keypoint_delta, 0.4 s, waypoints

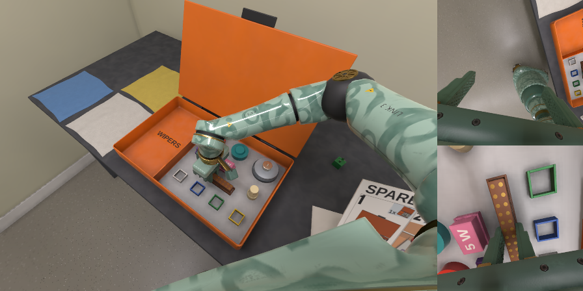R -20 591 303, 0 100 0, -60 0 -80, 19. L -463 218 193, 0 100 0, 96 0 30, 110. Base. Head -17 54. Camera 619, 0 81 58, 100 0 0

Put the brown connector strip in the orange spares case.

R501500499507501511492501490 L500500500 B500500500 E501500
